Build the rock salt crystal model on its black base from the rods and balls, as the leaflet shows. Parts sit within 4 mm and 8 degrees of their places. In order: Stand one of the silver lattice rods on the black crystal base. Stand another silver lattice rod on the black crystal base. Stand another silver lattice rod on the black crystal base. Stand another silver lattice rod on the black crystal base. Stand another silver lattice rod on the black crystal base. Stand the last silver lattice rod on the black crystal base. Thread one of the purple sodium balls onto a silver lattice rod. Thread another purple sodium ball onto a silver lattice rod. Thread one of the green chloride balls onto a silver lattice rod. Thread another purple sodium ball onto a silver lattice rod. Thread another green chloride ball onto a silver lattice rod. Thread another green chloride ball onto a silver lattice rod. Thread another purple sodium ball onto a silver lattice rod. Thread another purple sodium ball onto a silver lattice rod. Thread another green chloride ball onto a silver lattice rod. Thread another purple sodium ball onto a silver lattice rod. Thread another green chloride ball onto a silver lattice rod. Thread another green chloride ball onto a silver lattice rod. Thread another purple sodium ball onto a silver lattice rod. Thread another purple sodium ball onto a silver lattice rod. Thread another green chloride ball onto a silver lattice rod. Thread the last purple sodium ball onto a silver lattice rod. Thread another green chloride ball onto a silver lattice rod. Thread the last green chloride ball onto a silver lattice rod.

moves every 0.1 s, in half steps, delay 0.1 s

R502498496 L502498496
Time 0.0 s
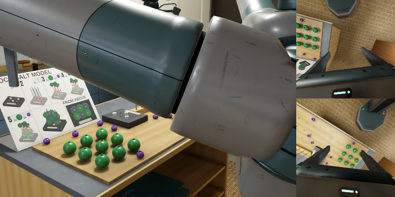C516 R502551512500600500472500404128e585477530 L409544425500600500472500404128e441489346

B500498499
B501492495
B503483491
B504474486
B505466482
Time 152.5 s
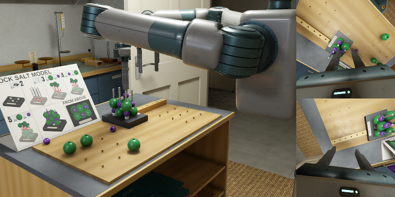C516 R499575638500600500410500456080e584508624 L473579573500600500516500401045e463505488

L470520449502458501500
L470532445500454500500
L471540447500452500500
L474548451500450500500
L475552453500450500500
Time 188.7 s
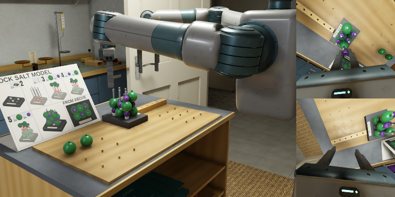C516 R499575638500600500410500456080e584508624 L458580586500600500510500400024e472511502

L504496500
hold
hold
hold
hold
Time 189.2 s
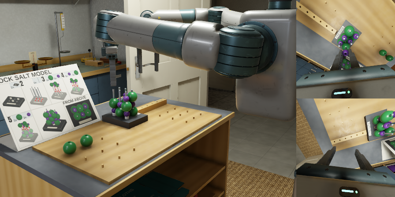C516 R499575638500600500410500456080e584508624 L459579587500600500510500401024e472510502

hold
L499498493
hold
hold
hold
hold
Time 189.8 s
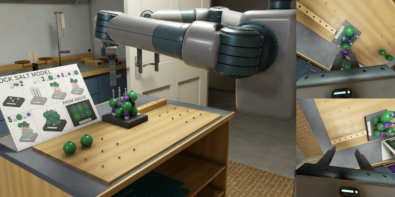C516 R499575638500600500410500456080e584508624 L459579587500600500510500401024e472510502

L503504497
L503510497
L503520497
L502528496
L502544496
L500556496
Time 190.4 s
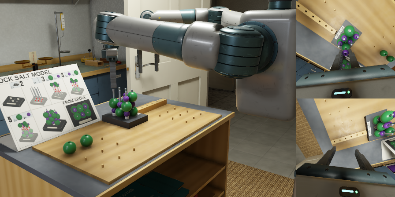C516 R499575638500600500410500456080e584508624 L460583587500600500510500401024e472513502

L501560494
L501554494
L501536494
hold
hold
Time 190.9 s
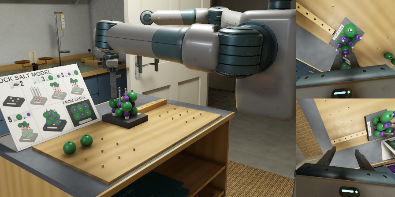C516 R499575638500600500410500456080e584508624 L459594587500600500510500401024e471519502

L500500496500500500511
L500498496
L502494496
L502480496
L502464496
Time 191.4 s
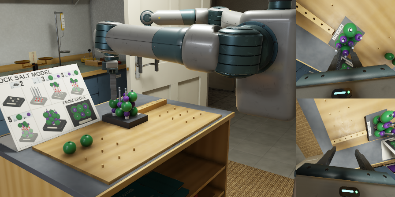C516 R499575638500600500410500456080e584508624 L459594587500600500510500401036e471519502

L498434490
L494412480
L482408448
L471424414500502500500e453450424
L459462387
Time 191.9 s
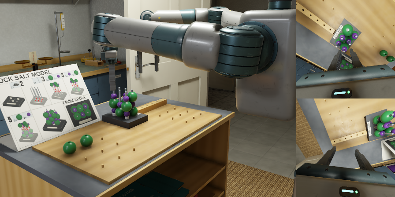C516 R499575638500600500410500456080e584508624 L458580583500600500510500400036e467509495

L454496374501504498529
L455524372
L454538374499504497500
L456546375498504499500
L456550375
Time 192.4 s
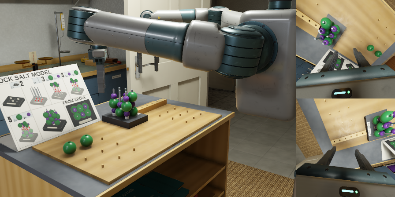C516 R499574638500600500410500456080e584508624 L448581558500600501507501400065e453509469

L458552375498504499500
L457554377e473530395
L456554379e479528396
L456556379500502500500e484530396
L458556380500504500500e488532400
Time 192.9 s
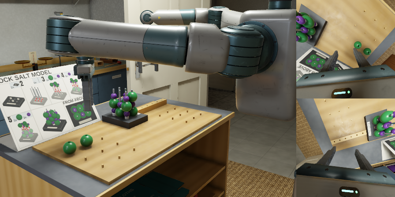C516 R499574638500600500410500456080e584508624 L438592532500600500505500400065e447515445

L460556381e494528403
L461554388500504500500
L463550398
L471540419
L479530440
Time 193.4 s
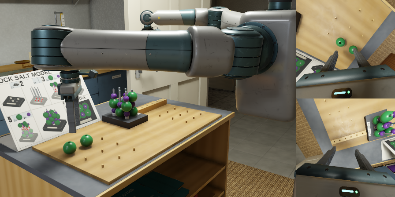C516 R499574637500600500410500456080e584509624 L430604509500600501503501400065e447520425

L490518465
hold
L501500494
hold
hold
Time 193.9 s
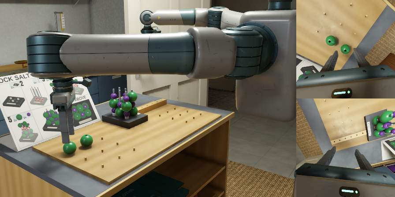C516 R499574637500600500410500456080e584509624 L427607503500600500503500400065e447522421

hold
hold
L504496502
hold
hold
L504498502
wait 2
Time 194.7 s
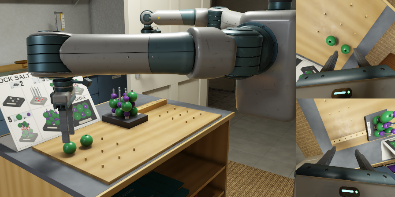C516 R499574637500600500410500456080e584509624 L428607503500600500503500400065e447522422

hold
L501508498
L501520498
L503540499
L502552501
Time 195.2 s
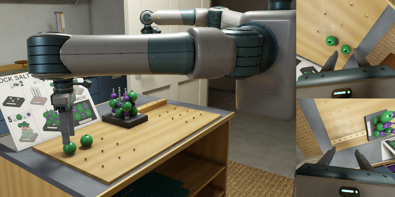C516 R499574637500600500410500456080e584508624 L427610503500600500503500400065e447523422

L502552501
L502540501
L503522499
L503510499500502500479
L503500499
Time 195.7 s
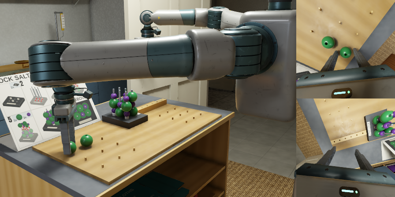C516 R499574637500600500410500456080e584508624 L427618503500600500503500400047e447527423

hold
L502496501
L502496501500500500496
hold
L503494499
L503482499
L505464504
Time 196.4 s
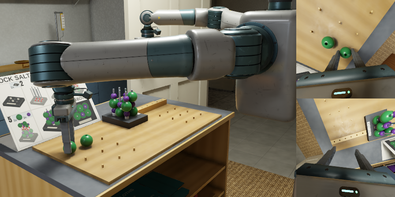C516 R499574637500600500410500456080e584509624 L427618503500600500502500400046e447527423

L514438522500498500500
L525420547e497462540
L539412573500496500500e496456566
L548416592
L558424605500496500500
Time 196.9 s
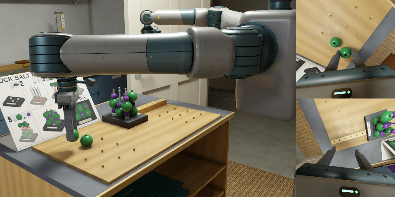C516 R499574637500600500410500456080e584508624 L431604512500600500503500400046e447519431

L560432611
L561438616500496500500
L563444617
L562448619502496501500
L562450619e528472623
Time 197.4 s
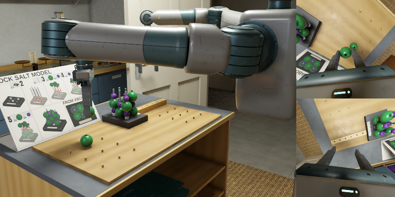C516 R499575638500600500410500456080e584508624 L442592533501600500506500400046e448515448

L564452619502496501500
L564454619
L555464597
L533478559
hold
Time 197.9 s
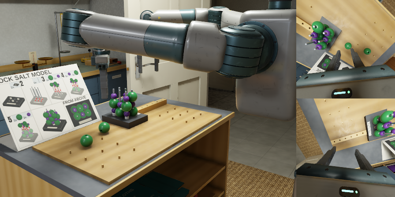C516 R499575638500600500410500456080e584508624 L456582559500600500508500400043e456509475

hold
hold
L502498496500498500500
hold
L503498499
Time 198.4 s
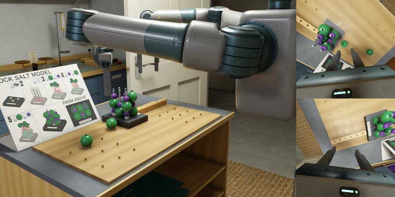C516 R499574638500600500410500456080e584508624 L456582561500600500509500400043e456509475

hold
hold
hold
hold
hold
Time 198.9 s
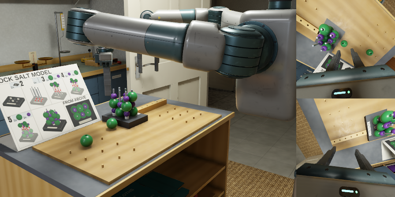C516 R499574638500600500410500456080e584508624 L457582561500600500509500400043e456509475

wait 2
L503510499500492500522
L503522499500482500500
L504538500500472500500
L504546502502464501500
L505552502502458501500
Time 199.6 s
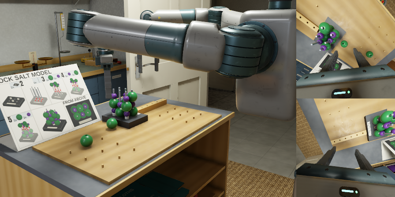C516 R499574638500600500410500456080e584508624 L457585561500600500517500401065e456510476

L505554504502456501500
L507554503500456500500
L505554502500458500500
L505556502500458500500
L505554504500458500500
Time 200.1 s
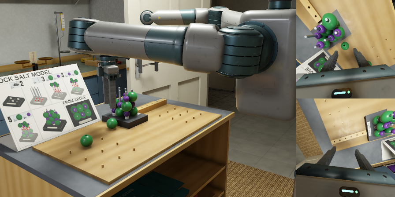C516 R499575638500600500410500456080e584508624 L458598562500600500549500413065e456518478

L505548504502462501500
L505538502502470501500
L503522499502480501500
L503510499
hold
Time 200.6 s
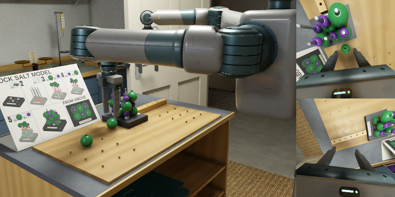C516 R499575638500600500410500456080e584508624 L458607563500600500567500426065e456522479

L501500498500500500500
hold
L502498496
hold
L502500496
L501510498
L501524498
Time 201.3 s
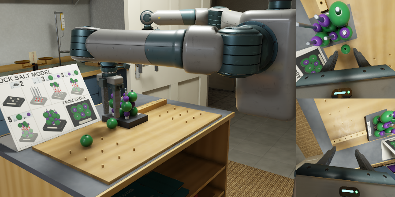C516 R499574638500600500410500456080e584508624 L458607563500600500568500427065e456522479

L501542498
L502552496
L502552496
L502544496
L501526498
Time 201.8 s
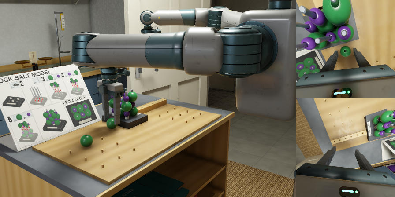C516 R499575638500600500410500456080e584508624 L459616563500600500568500427065e457528480

hold
hold
hold
L501498498500500500479
hold
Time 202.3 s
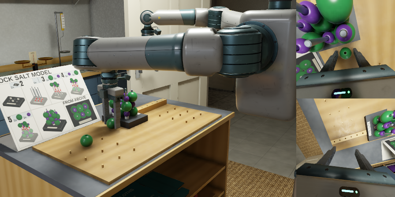C516 R499574638500600500410500456080e584508624 L459619563500600500568500427063e457529480

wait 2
L502496496
L502492496500500500495
L501490498504500495500
L501490498512500488500
L503494499521500479500
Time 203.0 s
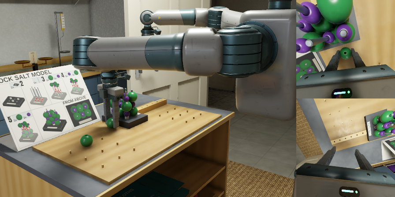C516 R499575638500600500410500456080e584508624 L459618563501600501568500426047e456529479

L504496500525500474500
L503498499526500472500
L504498500526500472500
L504496502526500472500
L504496502526500472500
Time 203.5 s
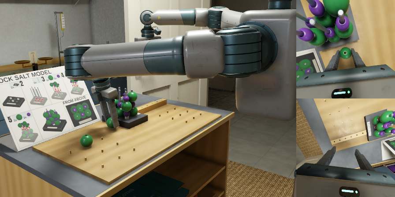C516 R499574638500600500410500456080e584508624 L459618564519597518568500426047e452536467

L503498499522500477500e494532464
L503504499
L501506498
L503506499
hold
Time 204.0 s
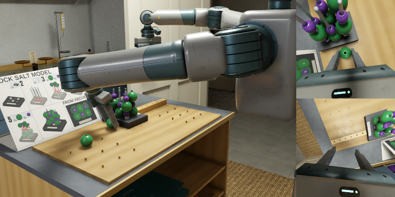C516 R499574638500600500410500456080e584508624 L459619564531591528568500426047e451540462

hold
L503500499500500500512
hold
hold
hold
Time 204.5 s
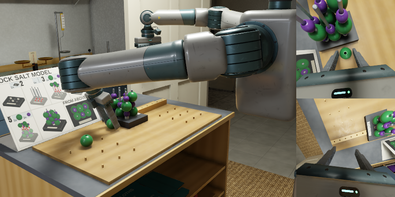C516 R499575638500600500410500456080e584508624 L459619564531591528568500426059e452541462

L501490498
L501478498
L501468498
L502462496
L502466496496500505505
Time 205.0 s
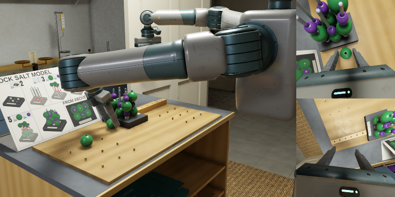C516 R499574638500600500410500456080e584508624 L459616564531591528568500426059e451538462

L500472496490500513500
L499478497482500520500
L501480498478500525500
L501480498474500528500
L500478496472500529500
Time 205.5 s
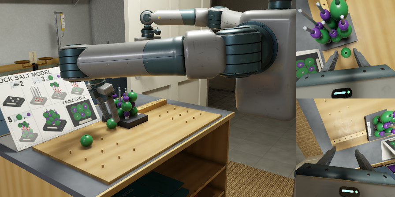C516 R499574638500600500410500456080e584508624 L459611564521596519568500426064e452530468

L498478495473500530500
L496478494474500528500
L498482495480500524500
hold
hold
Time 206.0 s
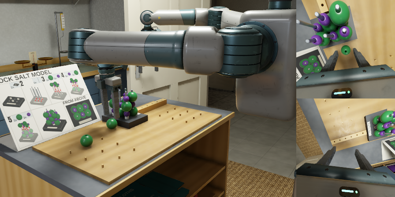C516 R499575638500600500410500456080e584508624 L459607563502600502568500426064e456522479

hold
hold
hold
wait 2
L502500496
hold
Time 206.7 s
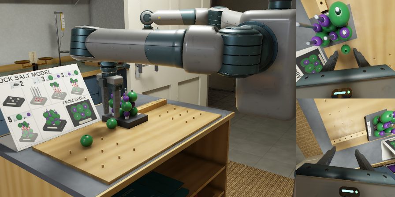C516 R499575638500600500410500456080e584508624 L459607563500600500568500426064e456521479

hold
hold
L501506498
L499518497
L499540497
L499554497
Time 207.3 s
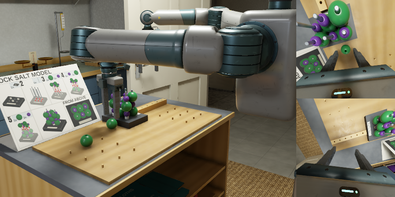C516 R499574638500600500410500456080e584508624 L458609563500600500568500426064e456523479

L501552498
L501540498
L502522496
L502508496500500500477
hold
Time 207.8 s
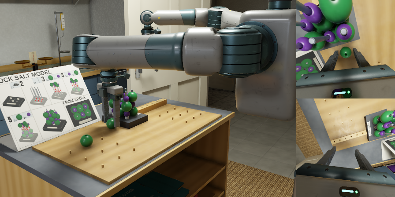C516 R499575638500600500410500456080e584508624 L458618563500600500568500426064e457528480

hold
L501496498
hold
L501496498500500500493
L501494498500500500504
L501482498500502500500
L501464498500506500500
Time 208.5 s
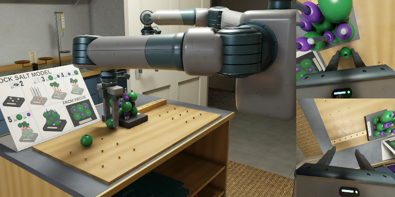C516 R499575638500600500410500456080e584508624 L458618563500600500568500426047e457528480

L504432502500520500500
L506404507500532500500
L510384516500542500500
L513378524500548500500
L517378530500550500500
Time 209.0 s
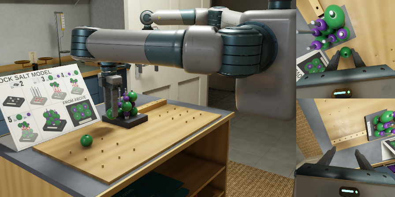C516 R499574638500600500410500456080e584508624 L459601565500600500553500415047e457518481

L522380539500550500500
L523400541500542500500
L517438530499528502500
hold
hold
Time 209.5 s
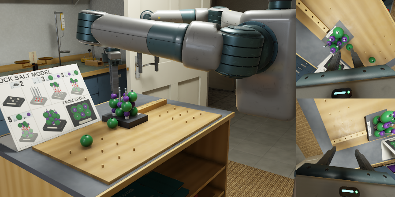C516 R499575638500600500410500456080e584508624 L463581573500600500525500403041e462509487

hold
L500500496500498500524
L499510493500494500500
L499524488500486500500
L495546482500474500500
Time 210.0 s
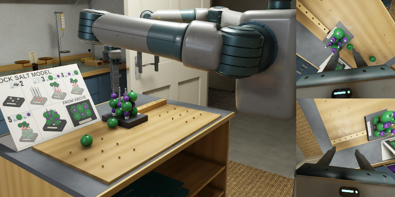C516 R499575638500600500410500456080e584508624 L463582573500600500526500404065e461510487

L491564476500464500500
L488576473503458499500
L486580472502456501500
L488580473502454501500
L490576474500456500500
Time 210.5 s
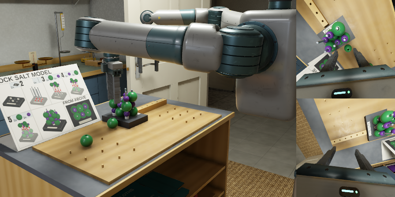C516 R499575638500600500410500456080e584508624 L461596568500600500551500414065e458518483

L493564477500462500500
L495550482500472500500
L496528489
L499512493500492500500
hold
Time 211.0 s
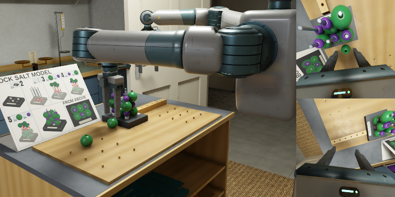C516 R499575638500600500410500456080e584508624 L459608565500600500569500427065e457523481

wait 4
L499498497
hold
hold
hold
L502508496
L503520497
L503540497
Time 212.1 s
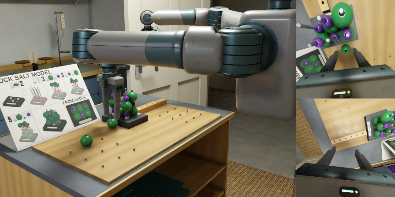C516 R499574638500600500410500456080e584508624 L459609565500600500569500428065e457524481

L503552499
L501552498
L501540498
L501524498503500499500
hold
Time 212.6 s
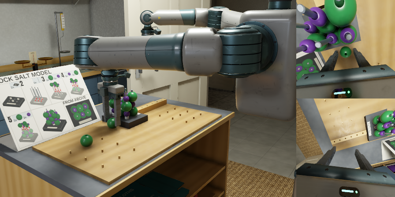C516 R499575638500600500410500456080e584508624 L459618565500600500569500428065e458530482

hold
hold
hold
L501498498500500500478
hold
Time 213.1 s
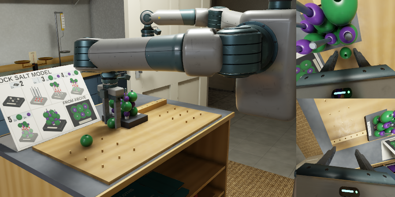C516 R499574638500600500410500456080e584508624 L459619565500600501569500428063e458530481

hold
hold
L502490496
L502476496500500500494
L501452498500502500500
L501426498500508500500
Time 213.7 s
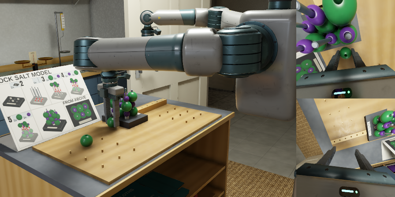C516 R499575638500600500410500456080e584508624 L459616565500600500569500428047e457528481

L503406499500518500500
L504396500500530500500
L506394505500540500500e506444511
L508396512500546500500e510446516
L512400521500548500500e517448530
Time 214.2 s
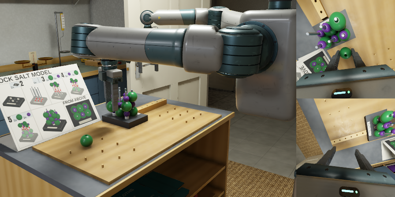C516 R499574638500600500410500456080e584508624 L459596566500600501552500415047e457517481

L516406532500548500500
L524414544500548500500
L532426556499546502500
L533444559499542502500
L529462553499534502500
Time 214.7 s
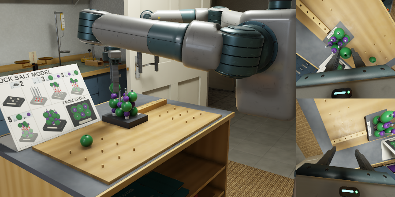C516 R499575638500600500410500456080e584508624 L464579576500600500521500402047e463509490

L520480538500522500500
hold
L505496504
L501496498502502501500
hold
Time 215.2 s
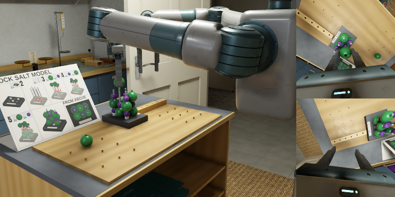C516 R499575638500600500410500456080e584508624 L467577581500600500511500401047e467508495

hold
L502508496
L500520496
L500532496
L499540497
